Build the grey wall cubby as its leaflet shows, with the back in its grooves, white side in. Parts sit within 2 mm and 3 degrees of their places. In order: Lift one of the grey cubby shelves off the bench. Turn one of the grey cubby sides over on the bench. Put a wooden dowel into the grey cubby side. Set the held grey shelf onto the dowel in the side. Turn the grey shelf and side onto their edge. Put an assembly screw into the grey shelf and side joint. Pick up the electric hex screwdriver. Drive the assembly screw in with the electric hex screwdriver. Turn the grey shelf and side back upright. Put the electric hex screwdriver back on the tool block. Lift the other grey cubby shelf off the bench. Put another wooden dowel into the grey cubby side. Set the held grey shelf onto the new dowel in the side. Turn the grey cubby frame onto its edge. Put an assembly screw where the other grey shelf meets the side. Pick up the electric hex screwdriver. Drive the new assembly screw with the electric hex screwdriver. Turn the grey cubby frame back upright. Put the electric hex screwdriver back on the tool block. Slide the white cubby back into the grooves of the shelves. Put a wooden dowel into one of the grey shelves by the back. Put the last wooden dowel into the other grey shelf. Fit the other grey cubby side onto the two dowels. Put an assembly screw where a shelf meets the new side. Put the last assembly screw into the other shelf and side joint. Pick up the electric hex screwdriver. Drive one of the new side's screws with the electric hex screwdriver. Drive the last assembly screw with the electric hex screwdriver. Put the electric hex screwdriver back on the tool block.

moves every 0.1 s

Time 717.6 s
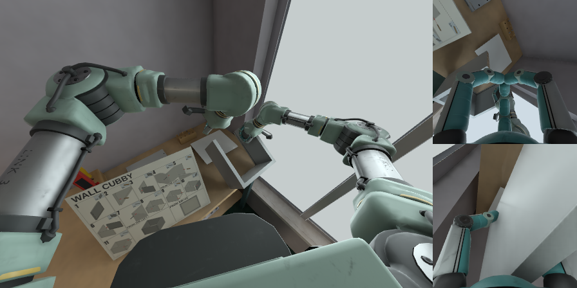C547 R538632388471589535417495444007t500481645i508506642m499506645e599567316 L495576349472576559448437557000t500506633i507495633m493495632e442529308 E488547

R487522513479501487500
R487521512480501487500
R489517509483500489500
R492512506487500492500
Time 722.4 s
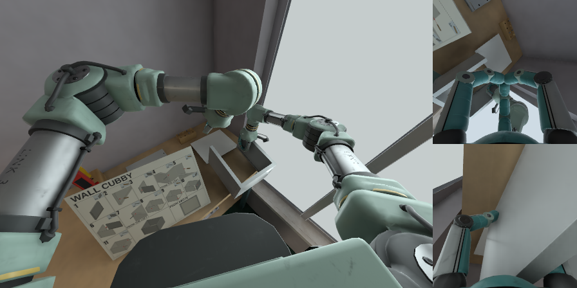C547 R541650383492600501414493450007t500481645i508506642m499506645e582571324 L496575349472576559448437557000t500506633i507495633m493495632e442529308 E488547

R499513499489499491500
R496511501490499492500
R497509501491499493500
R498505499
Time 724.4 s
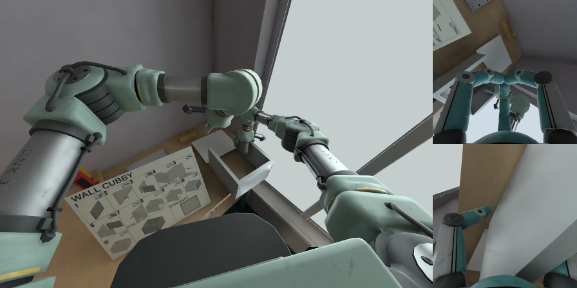C547 R541654385500600491414496450052t500466647i527516646m469518646e566574327 L496575350472576559448437557000t500506633i507495633m493495632e443529308 E488547

hold
hold
Rm501499500
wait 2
R499493497 L495497498499501498500t500498498i497502497m502501498
R499485498 L491495496497503495500t500503499i501500498m498499499
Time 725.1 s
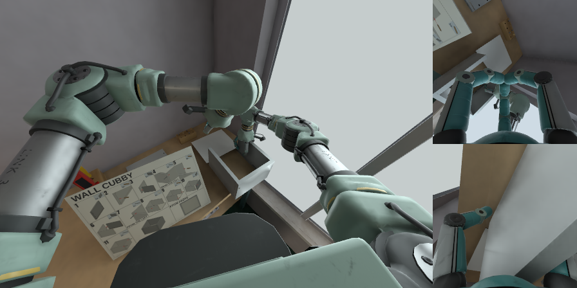C547 R541654385500600491414496450049t500467647i528516647m471517646e566574327 L496575350472576559448437557000t500506633i507495633m493495632e442529308 E488547

R499470500 L483490493496505493500t500508499i505498499m494497500
R498455502 L478486488495508492500t500510500i506497500m493496501
R498444502 L476481479497508496500t500507500
R499439501e508467504 L479477469501506501500
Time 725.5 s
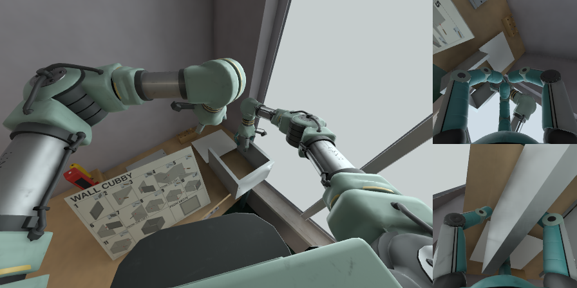C547 R541644385501600491414496450049t500467647i528516647m471517646e570568328 L491572347482580557448443564014t500515633i512493632m487492633e432530307 E488547

R501440497502501500500e517466501 L485477462505502507500m499500500
R505443492505503500500e527465499 L491479459507498511500
R510450483508505500500 L494484464507495511500
R514457474511506500500 L497489473505495509500
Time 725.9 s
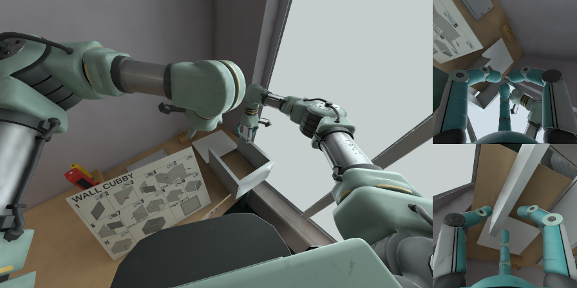C547 R542628385501600495413498451049t500467647i528516647m471517646e579558328 L487566336476575562453435560016t500516632i513492633m486492633e432516303 E488547

R518463465513506500500 L497493484503496506500
R522468459515505501500
R525473454515504501500 L497498496
R530479450515503502500
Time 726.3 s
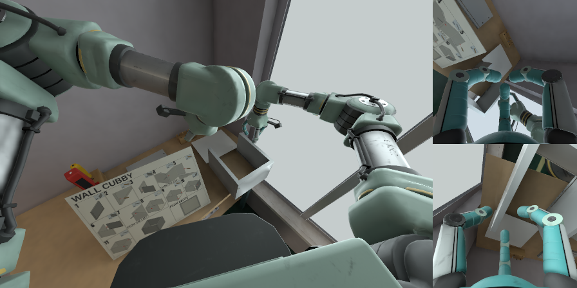C547 R548618375501600510410505457049t500467647i528516647m471517646e598551320 L486565333470572563455431557016t500516632i513492633m486492633e435509301 E488547

R533485446515501502500
R537491443514500502500
R539498440514498501500 L500499498
R539506439513498500500
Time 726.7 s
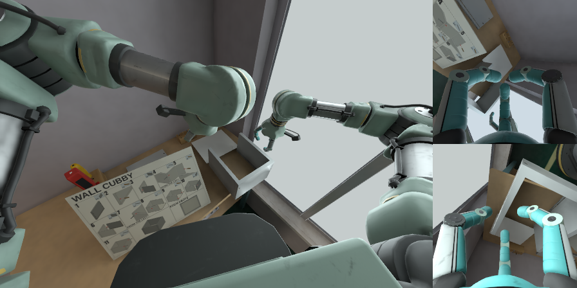C547 R559614359499597525409510459049t500467647i528516647m471517646e618550305 L486565333470572563455431557016t500516632i513492633m486492633e435509301 E488547

R537515438511496498500
R533524439509495496500
R527533443508494494500
R521541447506493491500
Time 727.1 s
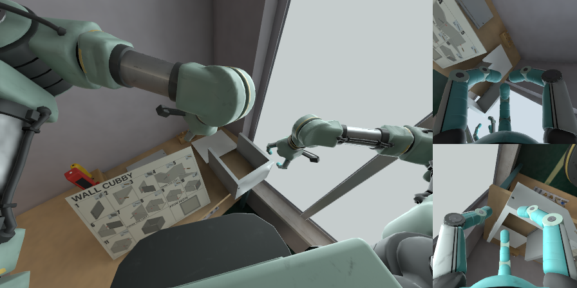C547 R569621342500593536412517456049t500467647i528516647m471517646e630553289 L486565333470572563455431557016t500516632i513492633m486492633e434510301 E488547

R512548453505492489500
R504554458504492486500
R495558465504491484500
R487561471504491483500e469542534
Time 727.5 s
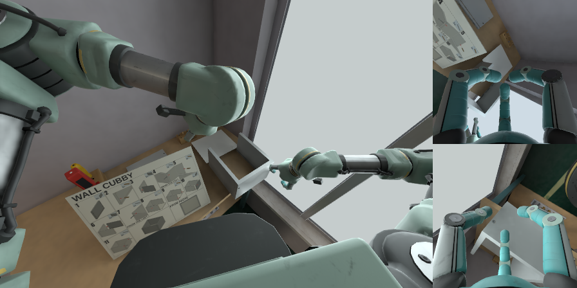C547 R573636329509591541419531451049t500467647i528516647m471517646e631560287 L486565333470572563455431557016t500516632i513492633m486492633e434510302 E488547

R480563477504491482500e459551540
R476563482504492481500e450558541
R472561485505492481500e444563536
R471557488505492482500e442562528
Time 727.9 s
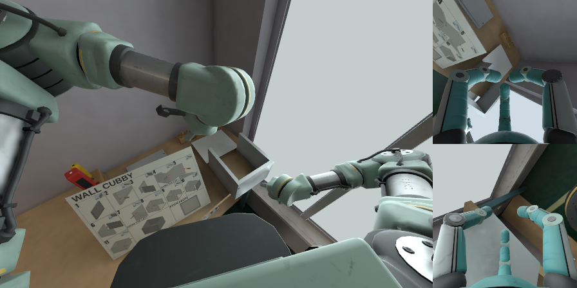C547 R567656323523586546431547445049t500467647i528516647m471517646e618577298 L486565333470572563455432557016t500516632i513492633m486492633e435510301 E488547

R474546491505493486500e450552519
R479534494504495489500
R487520496
hold
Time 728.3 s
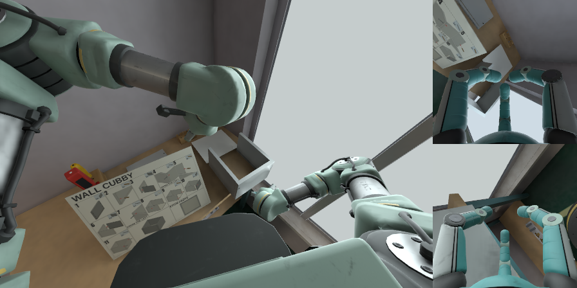C547 R561668322531580551441558444049t500467647i528516647m471517646e605590303 L486565333470572563455431557016t500516632i513492633m486492633e435509301 E488547

R497503498
hold
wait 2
R499498499
hold
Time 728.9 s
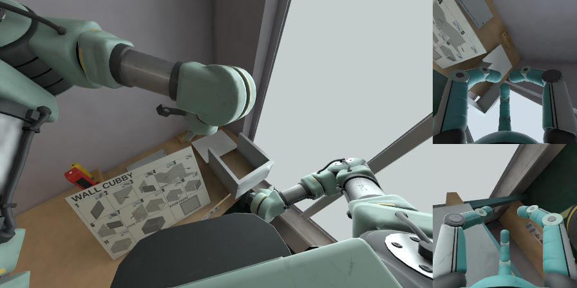C547 R560669321531580551442559444049t500467647i528516647m471517646e604592303 L486565333470572563455431557016t500516632i513492633m486492633e435509301 E488547

R499498500
R499499501
hold
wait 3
B500500499
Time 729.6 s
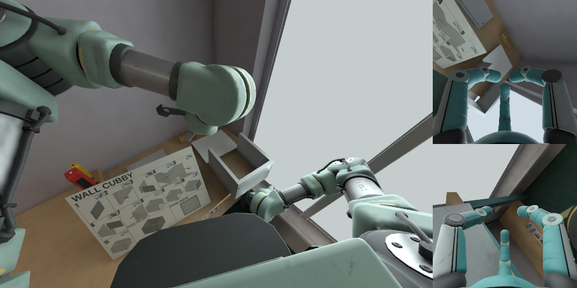C547 R560669322531580551442559444049t500467647i528516647m471517646e604591303 L486565333470572563455431557016t500516632i513492633m486492633e435509301 E488547

B501499493
B504497483
B506494471
R501499500 B508492461
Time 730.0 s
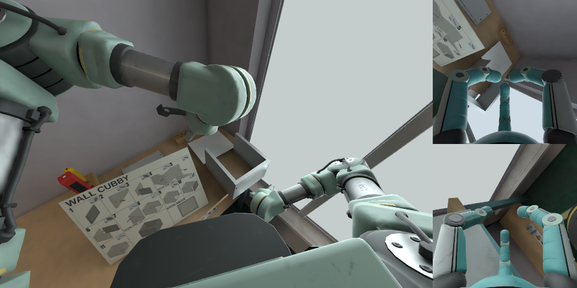C546 R561669322531580551442559444049t500467647i528516647m471517646e604592304 L486565333470572563455431557016t500516632i513492633m486492633e436510302 E488547

B509490451
B511488442
B513487434
B514486427
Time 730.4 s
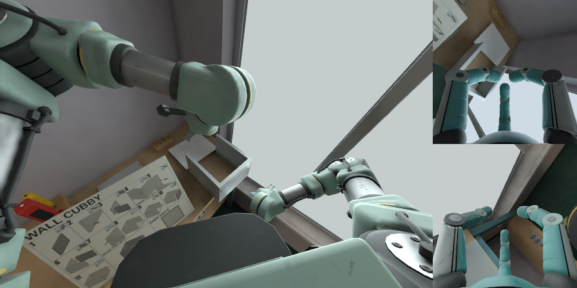C547 R561669322531580551442559444049t500467647i528516647m471517646e604591303 L486565333470572563455432557016t500516632i513492633m486492633e435509301 E488547

B515484421
B516483416
B517482414
B516482412
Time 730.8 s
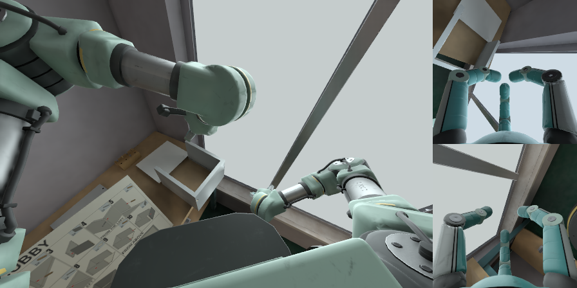C547 R561669322531580551442559444049t500467647i528516647m471517646e604591303 L486565333470572563455432557016t500516632i513492633m486492633e436509301 E488547

B516481411
B516482412
B516483415
B516484419
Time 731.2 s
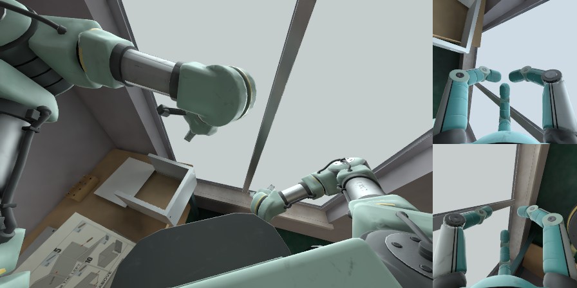C547 R560669322531580551442559444049t500467647i528516647m471517646e607591301 L486565333470572563455431557016t500516632i513492633m486492633e438509304 E488547

B515485424
B513486431
B511488438
B510489447
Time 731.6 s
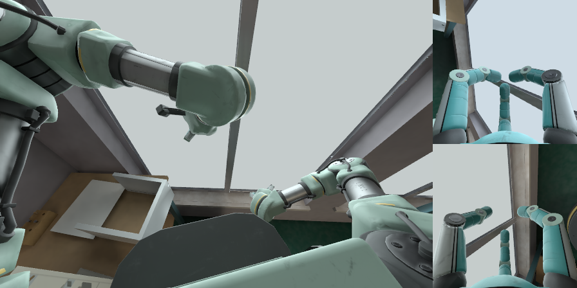C547 R560669321531580551442559444049t500467647i528516647m471517646e604591302 L486565333470572562455432557016t500516632i513492633m486492633e435509300 E488547

B509491456
B507493467
B505496477
B502498489
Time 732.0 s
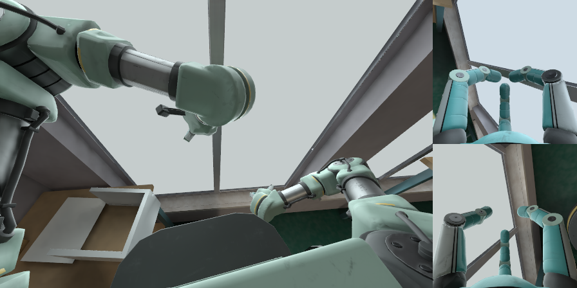C547 R560669322531580551442559444049t500467647i528516647m471517646e603591302 L486565333470572563455431557016t500516632i513492633m486492633e435509301 E488547

hold
hold
hold
hold
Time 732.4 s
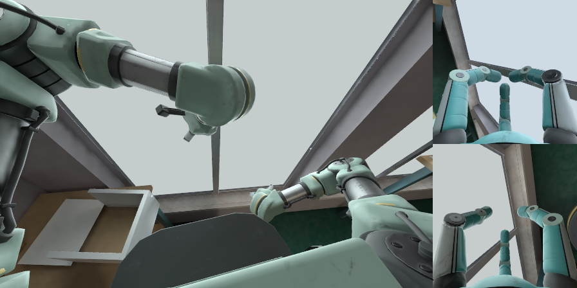C547 R560669322531580551442559444049t500467647i528516647m471517646e604592303 L486565333470572563455431557016t500516632i513492633m486492633e435509301 E488547

hold
hold
hold
hold
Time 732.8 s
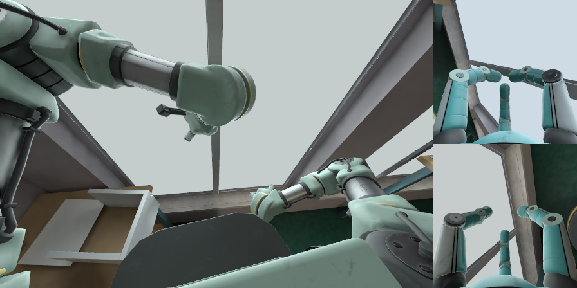C547 R560669322531580551442559444049t500467647i528516647m471517646e604591303 L486565333470572563455431557016t500516632i513492633m486492633e435509301 E488547

hold
E510499
E533497
E567493
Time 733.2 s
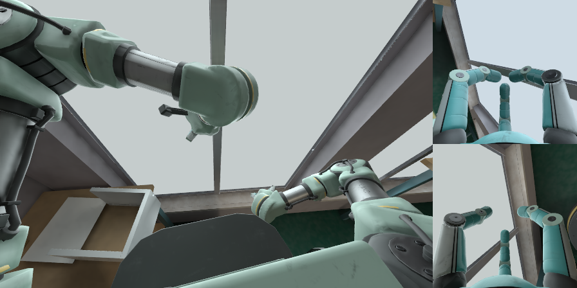C546 R563669320533580550440559445049t500467647i528516647m471517646e606591300 L489565333472572564457431558016t500516632i513492633m486492633e437509303 E490546

E602490
E632486
E650485
E657484
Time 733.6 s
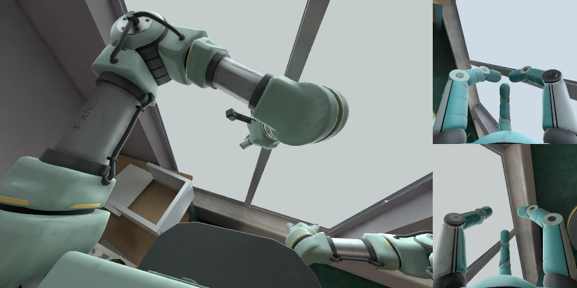C544 R594670290549580535424559471049t500467647i528516647m471517646e626592255 L530566330497572569481431570016t500516632i513492633m486492633e470510321 E512544

E650485
E630486
E599489
E561493
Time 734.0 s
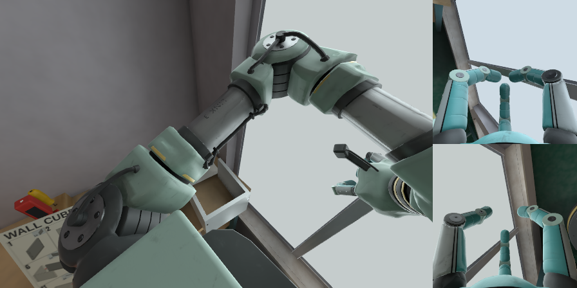C540 R613672220560580498422559523049t500467647i528516647m471517646e618594173 L586567290540572557527431568016t500516632i513492633m486492633e533512319 E549540

hold
hold
hold
hold
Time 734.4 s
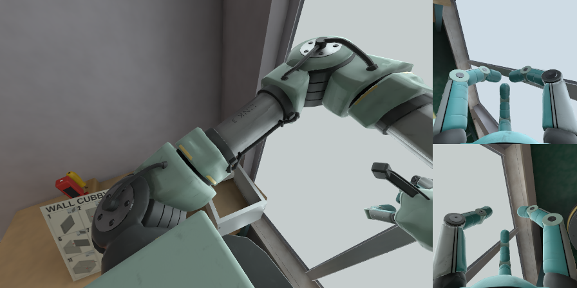C539 R612672208559580492425559531049t500467647i528516647m471517646e612594161 L593568281545572553534431564016t500516632i513492633m486492633e543512315 E555540

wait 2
L495502507498499500500
L490505515497499499500
L482512531493497499500
L475518544490496498500e472528554
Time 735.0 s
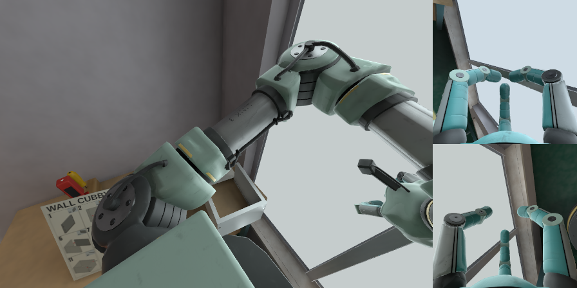C539 R612672208559580492425559531049t500467647i528516647m471517646e612594161 L590570286545574550533434567016t500516632i513492633m486492633e541514319 E555540

L469523555488494498500e462537565
L465526561488492497500e454545569
L463528562488490497500
L462530561489489497500
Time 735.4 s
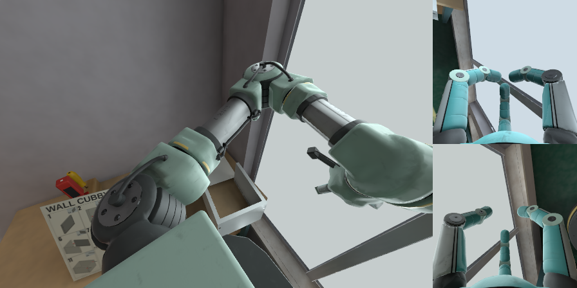C540 R612672208559580492425559531049t500467647i528516647m471517646e612594161 L582577301544578545527441576016t500516632i513492633m486492633e529525338 E555540

L462531560490488497500
L461532559491486497500e436550548
L460532559491484497500
L460532558492483497500
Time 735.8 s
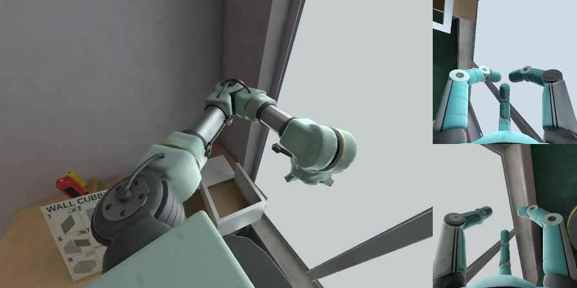C540 R612672208559580492425559531049t500467647i528516647m471517646e612594160 L570588321540582542512450586016t500516632i513492633m486492633e511539354 E555540

L459532557493482497500
L459532555494481497500
L458532554494479497500
L458532552494478497500
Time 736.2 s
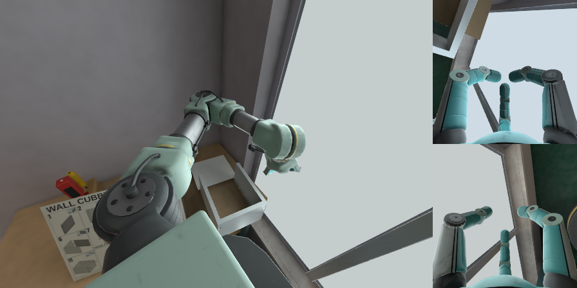C540 R612672208560580492425559531049t500467647i528516647m471517646e613594160 L558598338534584543493457590016t500516632i513492633m486492633e490550361 E555540

L457532551494477496500
L457531550494477496500
L457530550494476495500
L456529549494476496500
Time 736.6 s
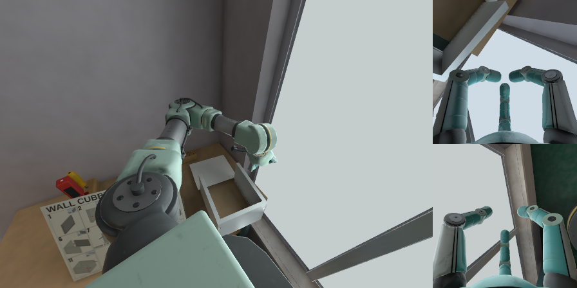C540 R613672208560580492425559531049t500467647i528516647m471517646e613594160 L545608353527585545469463588016t500516632i513492633m486492633e471557362 E555540

L456529548493475496500
L455528547493475496500
L454527546492475495500
L453526545492475495500
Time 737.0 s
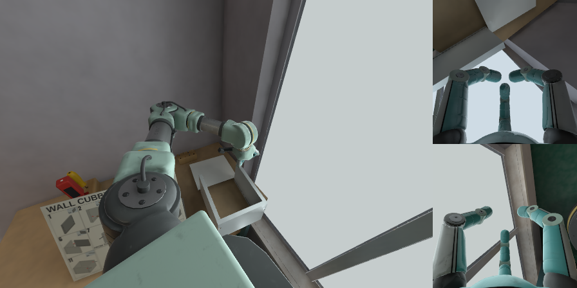C540 R613672208560580492425559531049t500467647i528516647m471517646e613594160 L532617368519588544446472579016t500516632i513492633m486492633e455560360 E555540

L452525544491475496500
L452524544491476496500
L451523543490476497500
R500499499 L450523543489477497500
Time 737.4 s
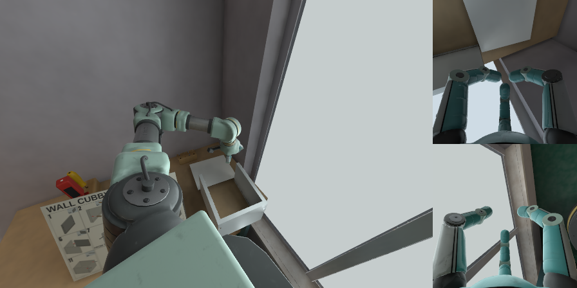C540 R613672208560580492425559531049t500467647i528516647m471517646e613594160 L517625381512591539427482565016t500516632i513492633m486492633e442559357 E555540

L448523542488477497500
L447522541488478497500
L446522539488478498500
L445522538488479498500
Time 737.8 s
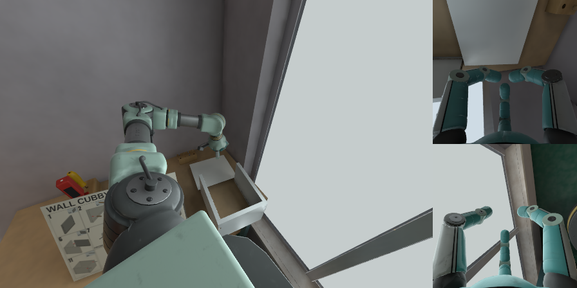C540 R613672208560580492425559531049t500467647i528516647m471517646e613594160 L504632392507595530414490551016t500516632i513492633m486492633e435557354 E555540

L445522536488480499500
L444522535488481499500
L444522533488482499500
L442522531489482500500
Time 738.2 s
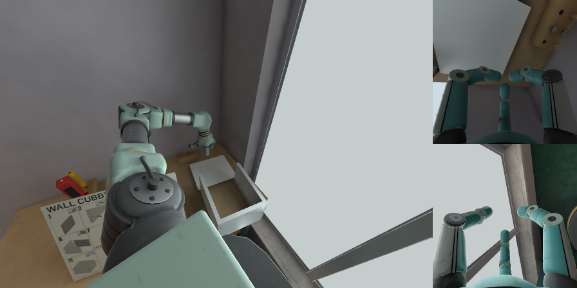C540 R613672208560580492425559531049t500467647i528516647m471517646e613594160 L487639403503598518406497533016t500516632i513492633m486492633e432557352 E555540

L442523529489483500500
L441523527490484500500
L443523525490486500500
L446522522492487500500
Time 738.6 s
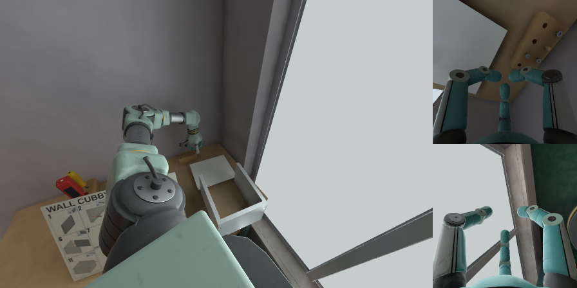C540 R613672208560580492425559531049t500467647i528516647m471517646e613594160 L470647412501600507401500517016t500516632i513492633m486492633e434559353 E555540

L455518517493490500500
L467513511496492500500
L479507506
hold
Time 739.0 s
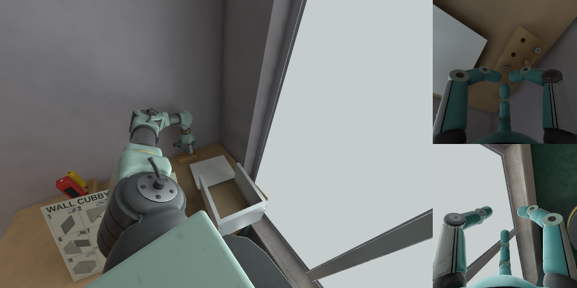C540 R613672208560580492425559531049t500467647i528516647m471517646e613594160 L457652416501600500400501507016t500516632i513492633m486492633e438564354 E555540

hold
L499498499
hold
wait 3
L501498497
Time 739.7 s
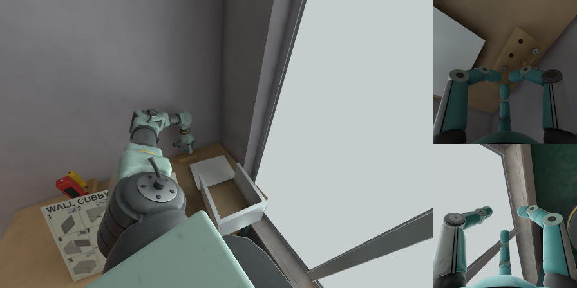C540 R613672208560580492425559531049t500467647i528516647m471517646e613594160 L457653417500600500400500506016t500516632i513492633m486492633e439564354 E555540

L502498497
hold
hold
hold
L500503499
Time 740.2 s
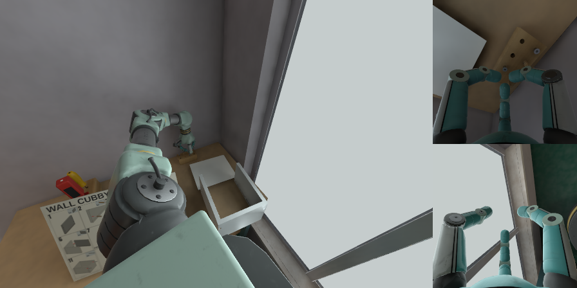C540 R613672208560580492425559531049t500467647i528516647m471517646e613594160 L457653416500600500400500506016t500516632i513492633m486492633e438564354 E555540

L499508498499500500500
L499514498
L500517498
L500517498
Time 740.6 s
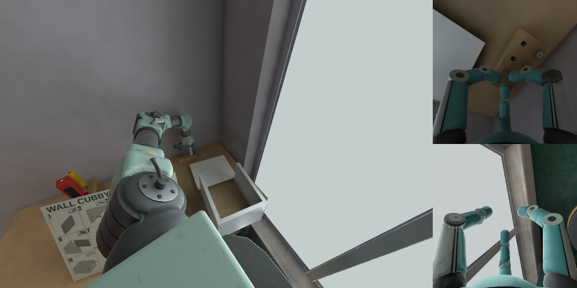C540 R613672208560580492425559531049t500467647i528516647m471517646e613594160 L457657416500600499400500506016t500516632i513492633m486492633e440567355 E555540

L500515498
L500512498
L499509499
hold
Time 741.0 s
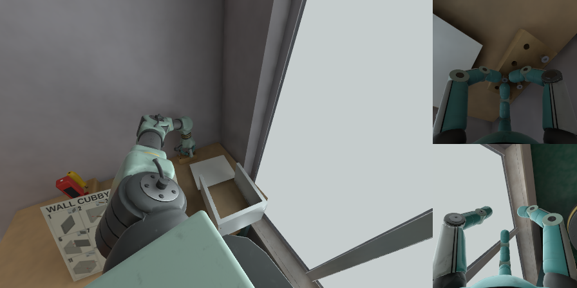C540 R613672208560580492425559531049t500467647i528516647m471517646e613594160 L457661416500600499400500506016t500516632i513492633m486492633e443570355 E555540

hold
hold
hold
Lt500496501i496502500m504502500
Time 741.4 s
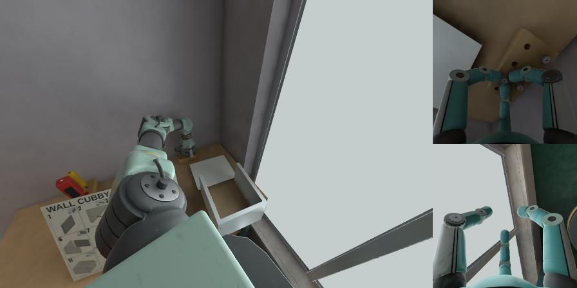C540 R613672208560580492425559531049t500467647i528516647m471517646e613594160 L457662416500600499400500506016t500516632i513492633m486492633e443570355 E555540

Lt500495501m505503500
Lt500495500i495503500
Lt500495500i495503500m505503500
Lt500499499i498501499m502501499
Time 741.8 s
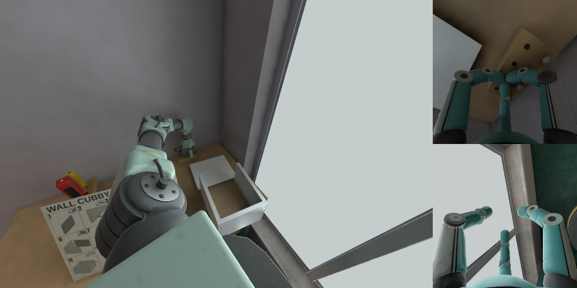C540 R613672208560580492425559531049t500467647i528516647m471517646e613594160 L457662416500600499400500506006t500511634i510495634m490494634e443570355 E555540

Lt500497497i496502496m505503496
L500499498t500495495i493504493m508505493
Lt500494495i492505493m508505493
Lt500495497i493504495
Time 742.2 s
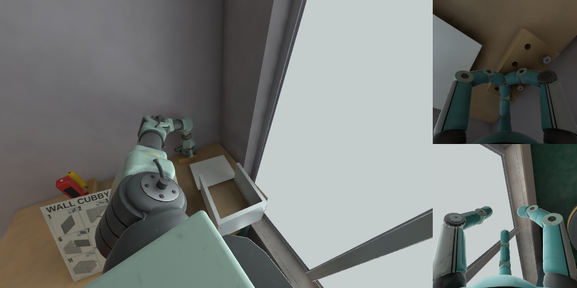C540 R613672208560580492425559531049t500467647i528516647m471517646e613594160 L457662416500600499400500506002t500510631i508496631m492496631e443570355 E555540

Lt500495498
Li494503496
hold
Lm506504496
